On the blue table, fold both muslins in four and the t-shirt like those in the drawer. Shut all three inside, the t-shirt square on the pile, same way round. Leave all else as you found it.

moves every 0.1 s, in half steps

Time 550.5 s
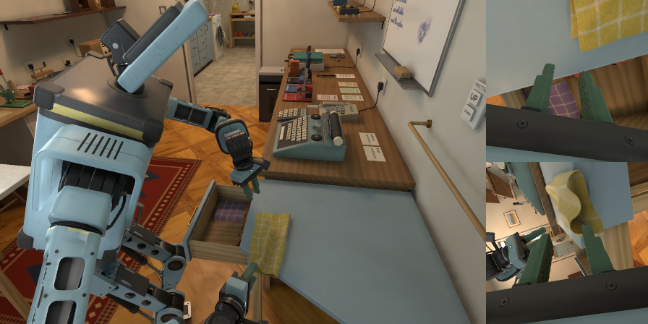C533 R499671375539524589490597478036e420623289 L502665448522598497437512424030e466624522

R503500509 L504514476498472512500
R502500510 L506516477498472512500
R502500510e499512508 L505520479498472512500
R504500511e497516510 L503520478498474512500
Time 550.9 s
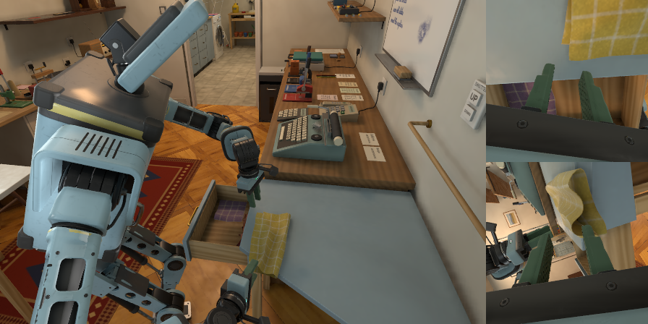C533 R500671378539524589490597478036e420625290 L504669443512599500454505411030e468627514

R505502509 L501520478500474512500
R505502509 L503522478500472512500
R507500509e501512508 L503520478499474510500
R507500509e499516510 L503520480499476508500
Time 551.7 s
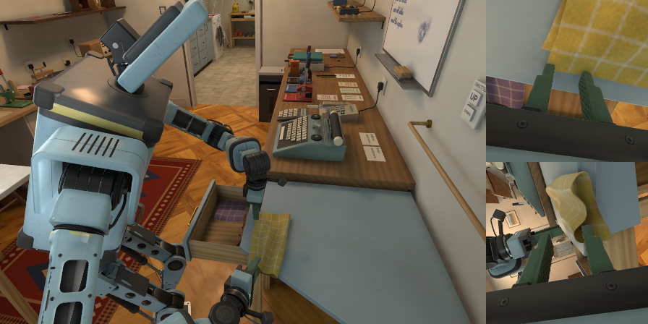C533 R502672381539524589490597478036e421629292 L504675436500600501481500402030e469632503

hold
hold
R501500504
R503500507 L500502500
R504500511 L500506500
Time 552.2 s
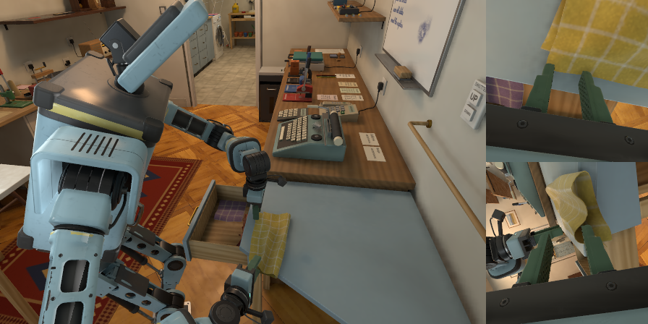C533 R502672381539524589490597478036e421630293 L504676436500600500481500402030e469632503

R506500513 L500508500
R506500515 L502508500
R506500515 L502508500
R506500513 L500508500
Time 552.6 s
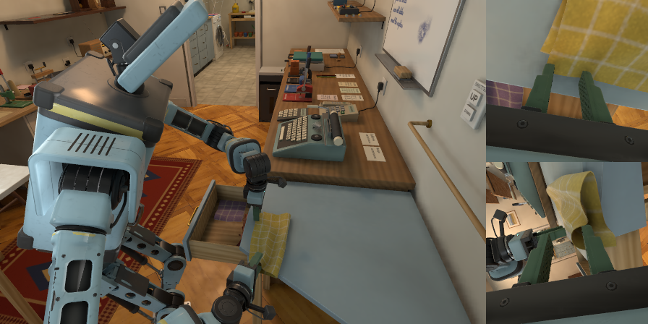C533 R504672384539524589490597478036e423631294 L505677436500600501481501402030e468633503

R506500513 L500508500
R504500511 L500506500
R503500507 L500504500
hold
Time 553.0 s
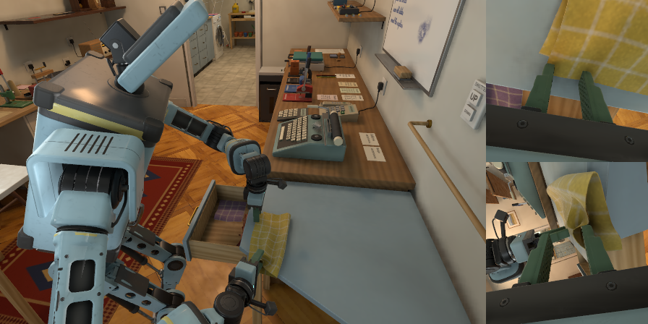C533 R505672387539524589490597478036e425632294 L505679436500600500481500402030e468633503

R500500502
hold
R500500500
hold
L500502500
hold
L500504500
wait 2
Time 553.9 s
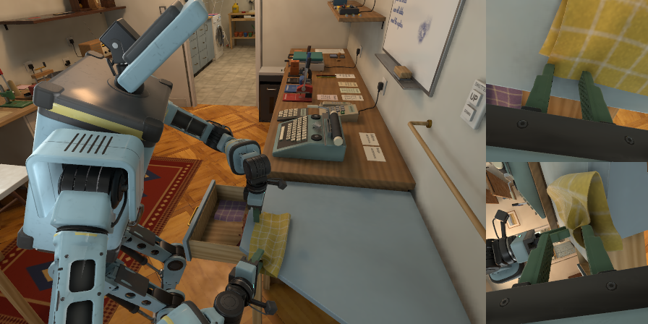C533 R505672387539524589490597478036e425632294 L505679436500600500481500402030e468633503

hold
R502498500500500498496 L500504498500500500496
R500498500500500498491 L499504496500500500492
R500498500
R500496498500500500495 L498504498500500500497
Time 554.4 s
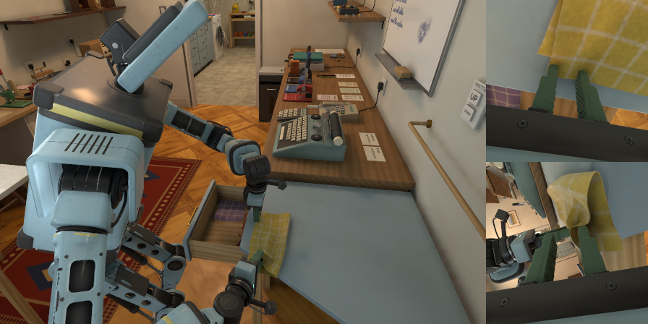C533 R505672387539524589490597478027e425632294 L505679435500600500481500402022e468633502

L499504496
R500498500500500500496 L499504496502500502496
R502496500 L499504496
R502496500500500500495 L499504496500500500496
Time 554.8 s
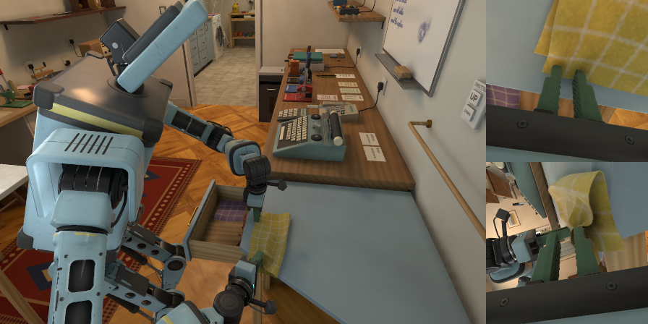C533 R505671387539524589491597478018e425631294 L504679434500600500481500402015e468633501

R500496500 L499504496
R500498500500500500496 L499504496500500500497
R500498500
R500498500 L498504498
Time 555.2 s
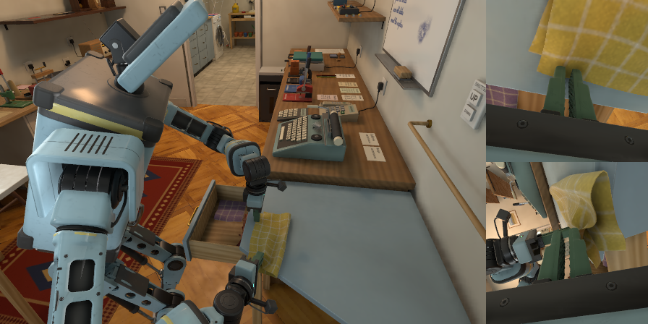C533 R505670387539524589491597478008e425631294 L504679433500600500481500402006e468633501

hold
hold
R500500498500500500493 L500504498500500500495
hold
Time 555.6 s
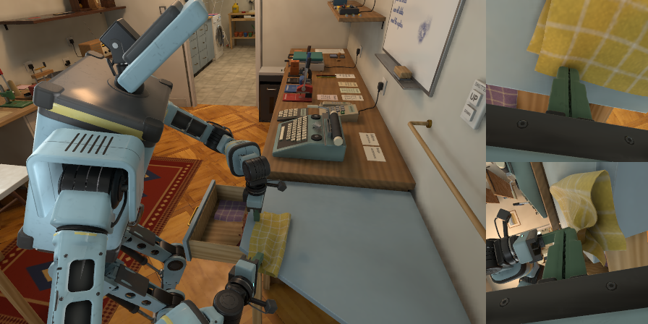C533 R505670387539524589491597478000e425631294 L504679433500600500481500402000e468633500

hold
hold
hold
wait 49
R497500493 L500502500
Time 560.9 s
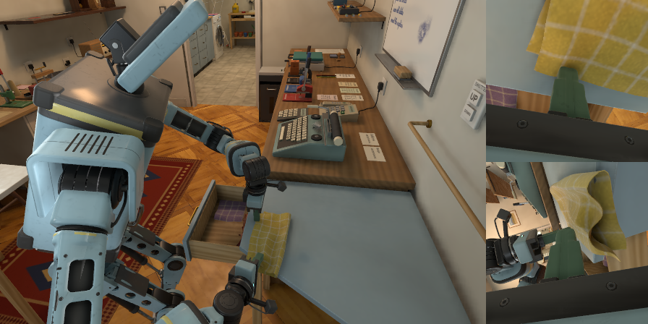C533 R505670387539524589491597478000e425631294 L504679433500600500481500402000e468633500

R494500487 L500498500
R489500480 L500496500
R486500474 L500494500
R486500470 L500492500
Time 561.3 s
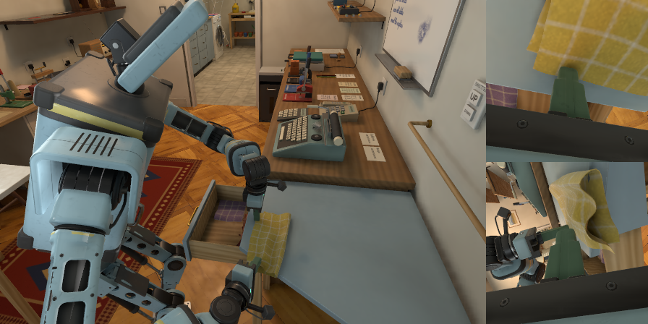C533 R502670382539524589491597478000e421629292 L504678433500600500481500402000e468633500

R489502466498500502526 L500494502500500500519
R491508462491500505500e501462478 L501496506
R494512461485498508540e517448470 L502496510500500502530
R494518473483496508529 L503498509498500502500
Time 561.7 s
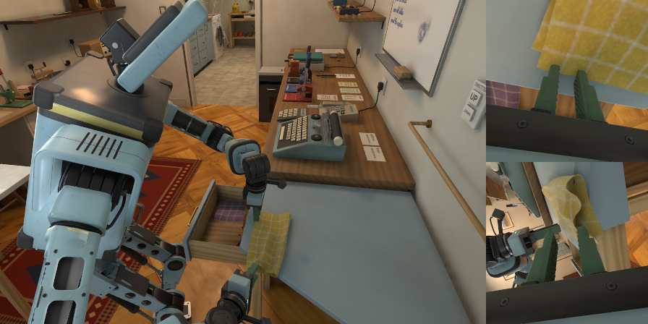C533 R500672374538531587487595472032e421622288 L504677434500600500481500402026e468633501

R498524486483498508529 L501500506e500494510
R503526496487500506500
R507528505490500502508 L502502502
R508526511494500501500 L500506500
